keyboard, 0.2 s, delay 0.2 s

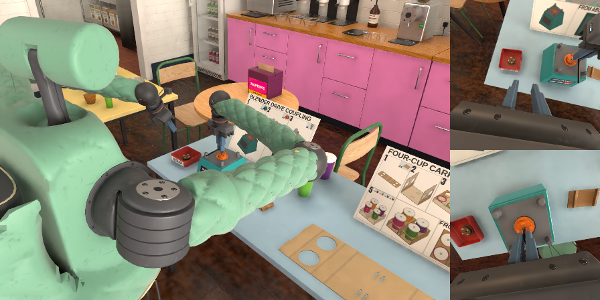R -27 770 1312, 0 100 0, 67 0 -74, 5. L -232 683 1335, 31 86 40, 67 10 -74, 27. Base. Camera 946, -1 51 86, 100 1 0

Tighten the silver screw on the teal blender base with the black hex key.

R> x5 L> d35 f13 s29 i1 l4
